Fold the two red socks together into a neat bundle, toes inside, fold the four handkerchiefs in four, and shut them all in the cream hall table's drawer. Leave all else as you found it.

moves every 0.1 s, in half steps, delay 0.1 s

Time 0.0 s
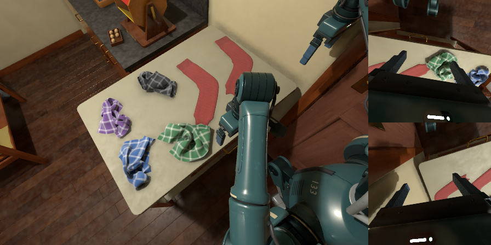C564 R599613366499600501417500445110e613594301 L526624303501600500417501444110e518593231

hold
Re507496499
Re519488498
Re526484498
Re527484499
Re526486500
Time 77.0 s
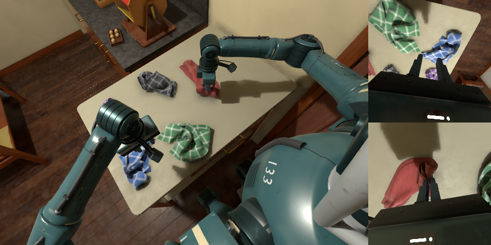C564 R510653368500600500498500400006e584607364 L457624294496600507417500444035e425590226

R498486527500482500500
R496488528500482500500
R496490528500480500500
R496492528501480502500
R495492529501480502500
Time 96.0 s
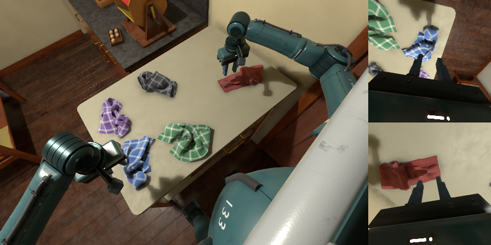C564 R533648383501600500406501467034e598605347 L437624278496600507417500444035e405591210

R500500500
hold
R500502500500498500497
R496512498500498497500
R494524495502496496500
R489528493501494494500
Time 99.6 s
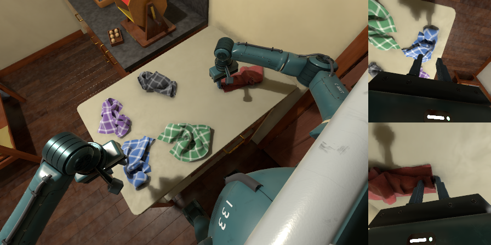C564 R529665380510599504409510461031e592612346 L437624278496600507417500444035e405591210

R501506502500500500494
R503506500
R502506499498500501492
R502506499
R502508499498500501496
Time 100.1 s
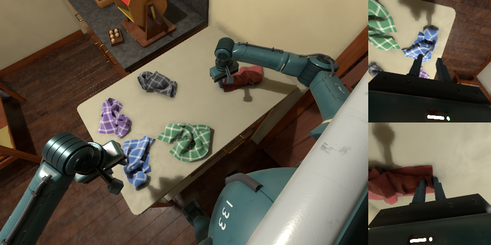C564 R529665380509599504408510461018e592612346 L437624278496600507417500444035e405591210

R503508500
R503508500499500498495
hold
R500510500498500501497
R502508499
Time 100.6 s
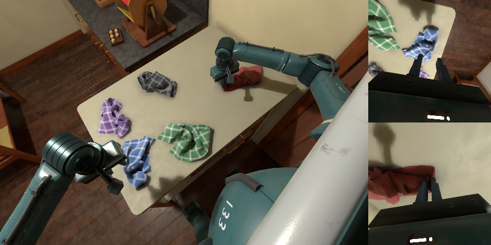C564 R530665380510599504408511461010e592612346 L437624278496600507417500444035e405591210

R503508500
R503508500
R503508500
hold
R503508500
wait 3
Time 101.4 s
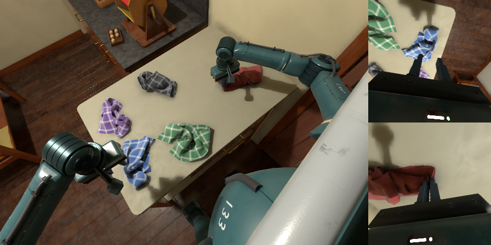C564 R530665380509600504408509461005e593612346 L437624278496600507417500444035e405591210

R504496502
R506484501
R507476502498500504500
R505470504498500507500
R506470505496500511500
R508472504494500515500
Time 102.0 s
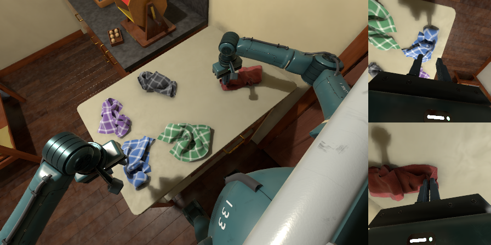C564 R532661381507600503408507461005e595611346 L437624278496600507417500444035e405591210

R510474503492500516500
R508476504494500515500
R505486504
R501496502500500503500
R500500500
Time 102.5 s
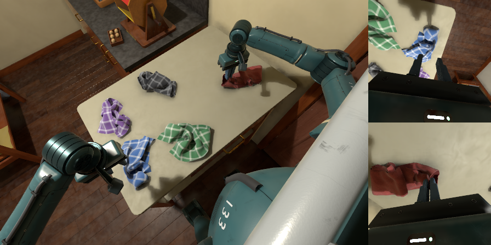C564 R533654382494600498408494461005e601609345 L437624278496600507417500444035e405591210

hold
R502500499
R510494503498500501500
R518488506
R522484508500500503500
R522484508500500503500
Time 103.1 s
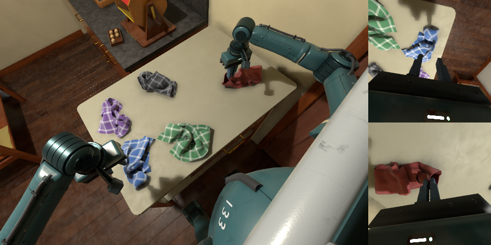C564 R536653382493600497408493461005e602608345 L437624278496600507417500444035e405591210

R523484510498500504500
R522486508
R523488510
R524490512500500503500
R526492510
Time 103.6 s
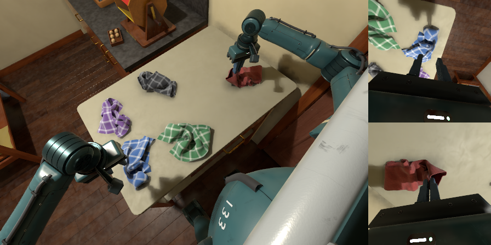C564 R542649385491599496408490461005e607606344 L437624278496600507417500444035e405591210

R526494510497500502500
R525494509
R525494509500500503500
R526498510500500503500
R524502512500500503500
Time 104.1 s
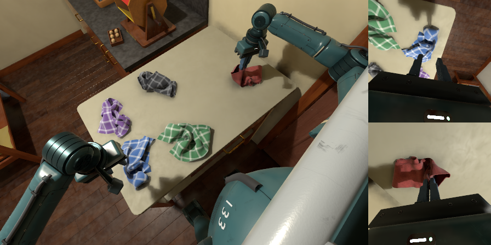C564 R549647388488599495409487461005e611605342 L437624278496600507417500444035e405591210

R524506512500500503500
R525508509
R525510509498500501500
R523510510497500502500
R524512512
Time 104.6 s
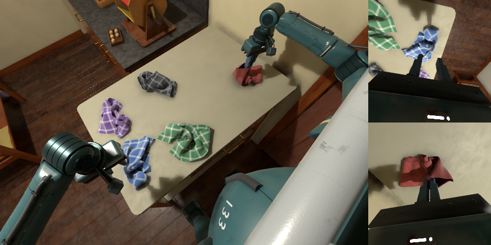C564 R556649391486599494409485461005e614604340 L437624278496600507417500444035e405591210

R525512509500500503500
R522514508
R519516508500500503500
R519520508498500504500
R519520508
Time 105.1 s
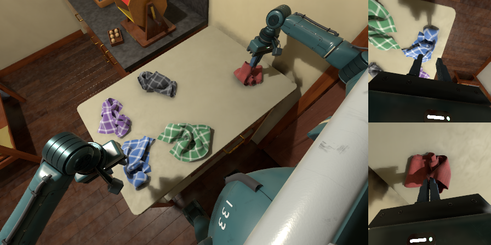C564 R561653393483598492409482462005e617605339 L437624278496600507417500444035e405591210

R519520508500500503500
R518520506
R514522505
R511524504
R507516502
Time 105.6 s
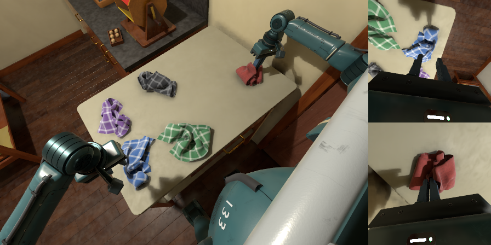C564 R566659395482598492410480462005e619606338 L437624278496600507417500444035e405591210

R501506502
hold
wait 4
R503500500500500500505
R505500504500500500510
R507498502
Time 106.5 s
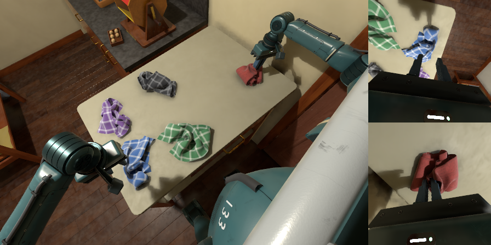C564 R567660395482598492410480462014e619606337 L437624278496600507417500444035e405591210

R507498502500500500505
R507500502
R507500502
R504500502
hold
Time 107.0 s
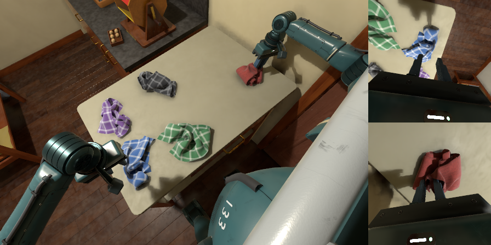C564 R568660396482598492410480462020e619606337 L437624278496600507417500444035e405591210

hold
R505492504502500496500
R513484507504500492500
R518480506506502488500
R516480505505502486500e501482504
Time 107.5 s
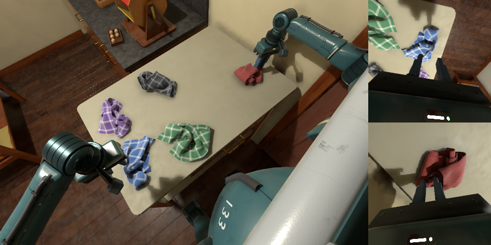C564 R570658397486599494409484461020e619605337 L437624278496600507417500444035e405591210

R511478504504500489500e501486502
R504476502504500492500e498490504
R501478502504500492500e497496502
R501476502504500492500e497496502
R500476500503500490500e494496505
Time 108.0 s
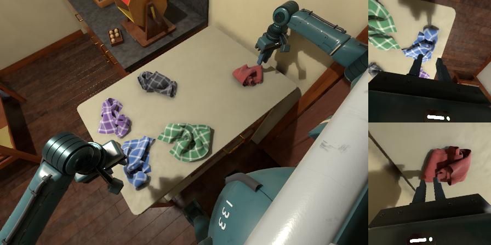C564 R572651398495600498408494462020e619602338 L437624278496600507417500444035e405591210

R500478500503500490500e495494504
R500486500
hold
hold
hold
hold
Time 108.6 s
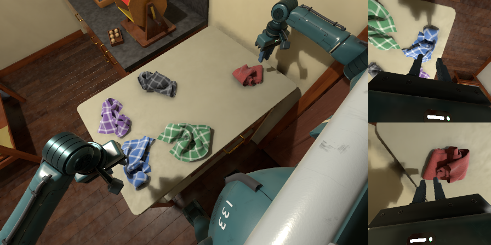C564 R573648398500600500408500462020e618601339 L437624278496600507417500444035e405591210

R482486484500498500503
R465472469500496500500
R459466461500494500500
R459468461
R461470462500496500500
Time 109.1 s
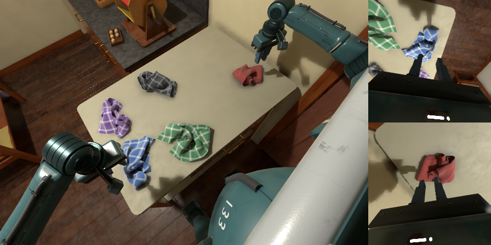C564 R566642391500600500409500459023e618600339 L437624278496600507417500444035e405591210

R461470462500494500503
R460476458501494502500
R459484454502492503500
R460490452502492503500
R460490452504492502500
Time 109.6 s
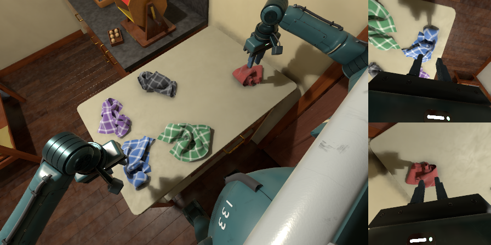C564 R555636380499600502411500454026e617600340 L437624278496600507417500444035e405591210

R459490451504490502500
R459490451504490505503
R460490452504492505500e494494505
R462490451504492502500e486498508
R460488452504492502500e485502509
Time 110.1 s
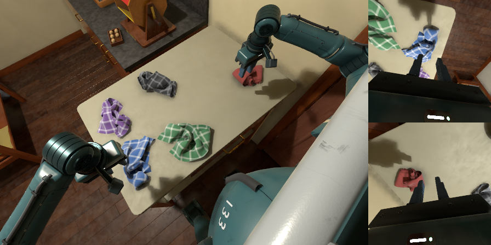C564 R544633366496600506415500447029e615600341 L437624278496600507417500444035e405591210

R460490452502492503500
R460490452504490505500
R459490451505490504500
R460490452504492502500e471492515
R463490455502492503500e473486514
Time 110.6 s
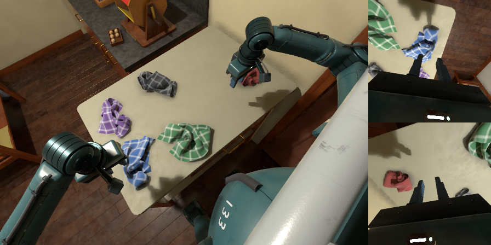C564 R533630353493599510420500440029e609601344 L437624278496600507417500444035e405591210

R477494470e483492508
hold
hold
R501500502500500500500
R497500500500496500500
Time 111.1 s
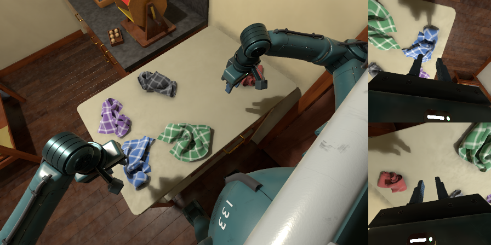C564 R529629348491599510422499438029e605599346 L437624278496600507417500444035e405591210

R484500499500486500500 L508504504501504502500
R470502498500474500500 L518506506504508502500
R464502495500468500500 L522508508504510502500
R465502494500466500500 L522508508504510502497
R465502494500466500500 L522508508506510501500
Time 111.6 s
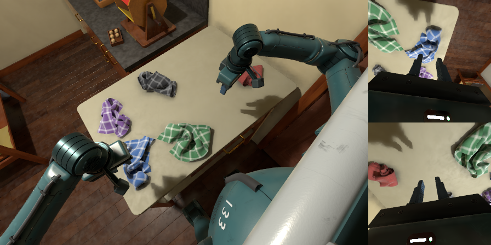C564 R523629347489599508436500423029e600600347 L441626279495599510414500449035e405591211

R465502494501466502500 L520506510506512501500
R465502494501466502500 L519506508505512504500
R466502496500468500500 L521508507505510504500
R465502497500468500500 L522508508504510502500
R464502495500466500500 L522508508504510502500
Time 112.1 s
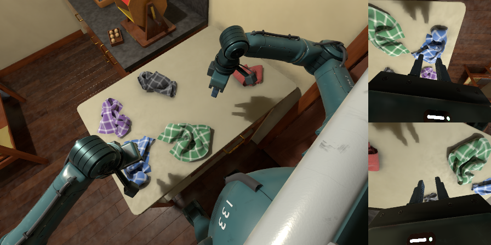C564 R514630346487599505463500407029e592601349 L446627281494599515409501458032e405592214

R465502494501466502500 L522508508504510502500
R465502494501468502500 L521508507506510501497
R465502494500468500500 L521508507506510501500
R465502494500466500500 L520506510504510502500
R466502496500466500500 L520506510504510502500
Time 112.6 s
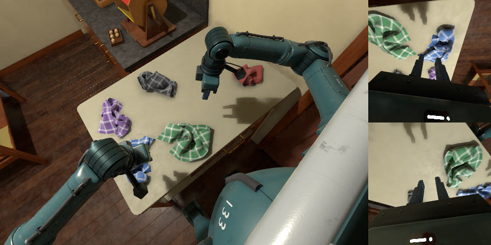C564 R504631344486599501494500400029e583602350 L452630283494598520406501467029e405594218

R466502496501468502500 L522506508505510504500
R465502494501468502500 L522508508505510504500
R465502494500468500500 L522508508504510502500
R465502494500466500500 L517510509503510500500
R465502494500466500500 L514514512503508500500
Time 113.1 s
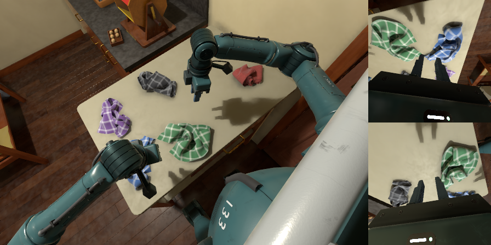C564 R495631343487599496525500403029e573602350 L458632286494597525403500476029e406595223

R468502495501468502500 L511516514503506500500
R468502495501468502500 L511514514502506499500
R467502493500466500500 L514514515502506499500
R468504492500466500500 L513514513500506500500
R472508486500468500500 L513514513501506502500
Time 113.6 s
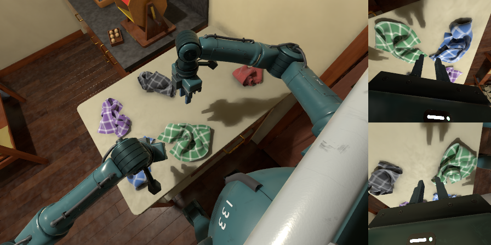C564 R485632341488599492554500416029e564601349 L461636290495596527402500482029e407598226

R476512483501468502500 L513514513503506500500
R478514479501468502500e479496496 L513514513503506500500
R478516479500466500500 L513514513502506499500
R478514479500466500500 L513514513502506499500
R480514478500468500500 L511516514501506502500
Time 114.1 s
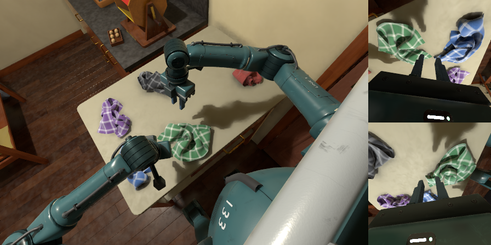C564 R479635336491599489577500437029e557601348 L464640293497596528401500488029e408600230

R478514479500468500500 L514516515501508502500
R478514479500466500500 L514514515503508500500
R480514480500466500500 L513514513502506499500
R480514480500468500500 L513514513502506499500
R480514480501468502500 L513514513501506502500e505504514
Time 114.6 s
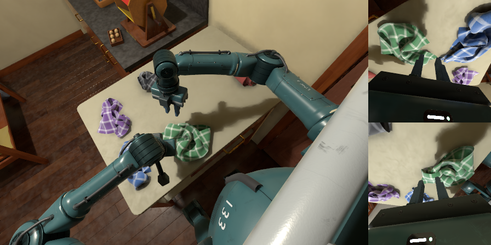C564 R474639330495599487593500464029e549602345 L468644297498595530400500494029e410603234

R478514479500466503500 L513516513501506502500e507504515
R478514479498468501500 L510516513502506499500e503502508
R478516479500468500500 L507518509e505508506
R478514479500466500500 L506518508
R480514480500466500500 L505520506
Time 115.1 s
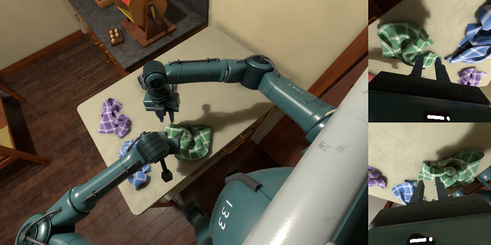C564 R468643324499599486600500494029e542603342 L471648300500595531400500498029e411604237

R480514480501468502500 L504522505
R478514482501468502500 L504524505
R480518480500470500500 L505522506
R482524484500476500500 L505520506
R487538487500486500500 L504522505
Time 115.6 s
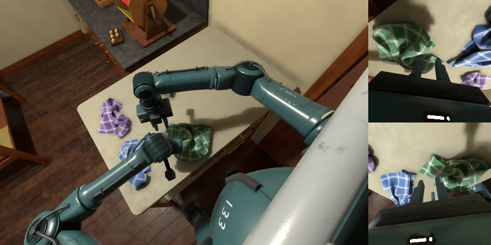C564 R462648319503599486597500524029e535604337 L472654302500595531400500498029e412608238

R493548488 L504524505
R496554488 L504522505
R495550491 L504520505
R495532494 L502512503
hold
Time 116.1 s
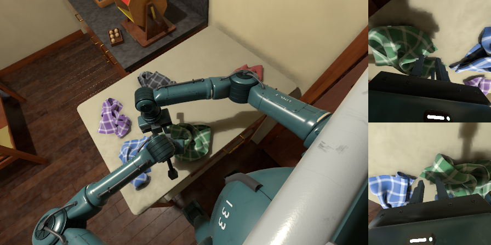C564 R460660316504599486596500528029e533609334 L473660303500595531400500498029e414611239

L500500500
hold
R501500502
R501504502 L500504497
R501508502 L502508496
R501510502 L504508495
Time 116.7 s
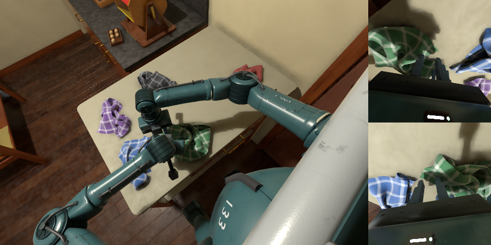C564 R460661316504599486596500527029e532610334 L473661303500595531400500498029e414612239

R501510502 L504508495
R500510500 L504508495
R500510500 L502510496
R500508500 L502510499
R500510500 L500510500
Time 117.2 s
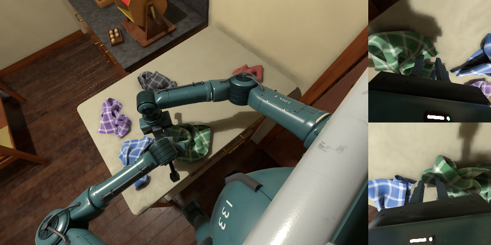C564 R460664317504599486596500527029e533611333 L474663301500595531400500498029e414613238

R500510500 L500510500
R500510500 L500510500
R500510500 L500510500
R500508500 L500510500
R500506500500500500497 L500506500
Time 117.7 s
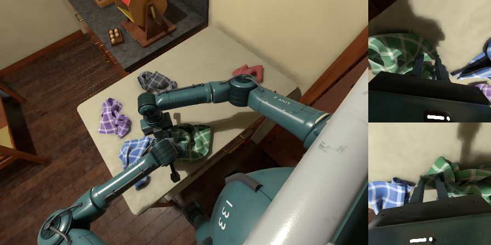C564 R460666317504599487596500527029e533613333 L474666301500595531400500498029e414614237

R500500500 L500496500
hold
hold
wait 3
R500502500 L500502500
R500504500 L500504500
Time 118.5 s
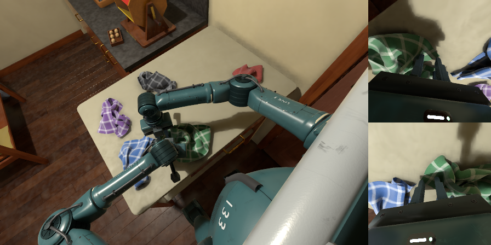C564 R460666317504599487596500527026e533613333 L474665301500595531400500498029e414614238

L500506500
R500506500 L500506500
L500506500
L500508500500500500497
R500506500500500500496 L500508500498500501492
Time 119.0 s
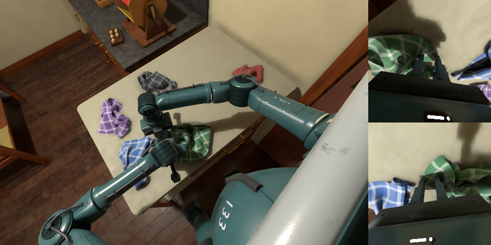C564 R460666317504599487596500527026e533613333 L474666302500595531400500498028e414615237

L497506500498500501500
hold
hold
R498506501498500501495 L497506500498500501497
hold
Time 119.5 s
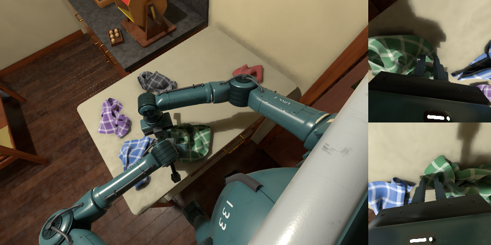C564 R461666317504599487596500527022e533613333 L474666302500595531400500499021e414615237

hold
hold
R500508500500500500495 L497506500500500500494
R500506500
hold
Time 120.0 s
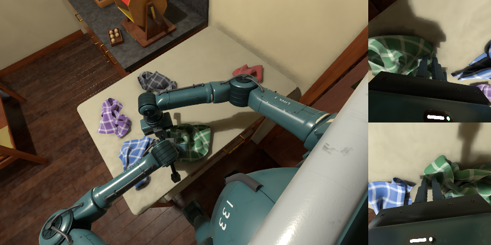C564 R460666317503599487596500527013e533613333 L474666302500595531400500499012e414615237

hold
R500506500500500500497 L497508500498500501497
R500506500500500500497
L499506498
R500508500
R500508500499500498497 L497506500500500500497
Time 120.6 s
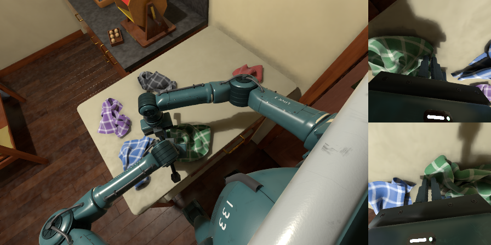C564 R460666317503599487596501527010e533613333 L474666302500595531400500499008e414615238

R500506500
R500506500500500500504 L497506500497500500505
hold
R500506500500500500495 L499506498498500501495
hold
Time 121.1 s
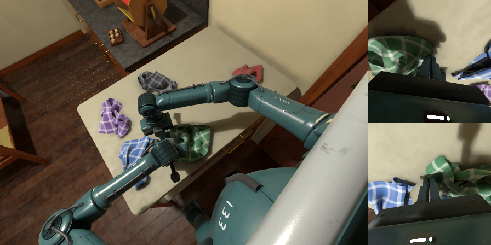C564 R460666317503599487596501528005e533613333 L474666302500595531400500499004e414615237

R500508500
hold
hold
L500508500
hold
R501506502
L499506498
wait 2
R500496500499500498500
R501488502499500498512
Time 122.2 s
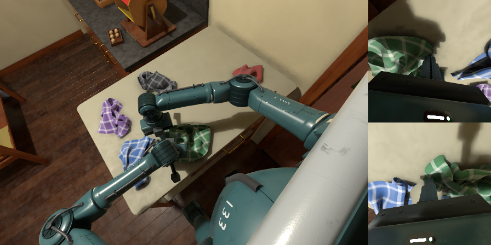C564 R460666317503599487596500528000e533613333 L474666302499595531400500499002e414615238

R504486505500496500500
R509492508500494500521
R511498511499492498500
R510500513499490498517
R510500513500490500500
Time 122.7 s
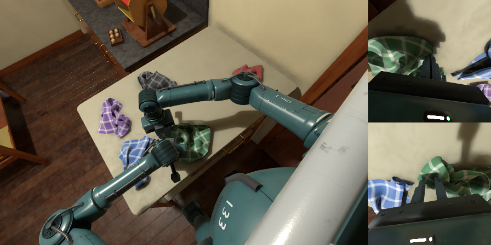C564 R462664319505599486595500532030e534612334 L474666302499595531400500499002e414615238

R511500511500492500500
hold
hold
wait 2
R498504501
R498506501
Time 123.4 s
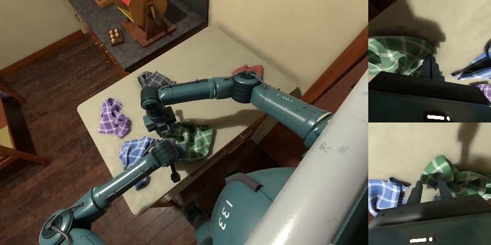C564 R464664320505599487593500537038e535612335 L474666302499595531400500499002e414615238

R500508500
R500510500
R500510500
R500510500
R500510500
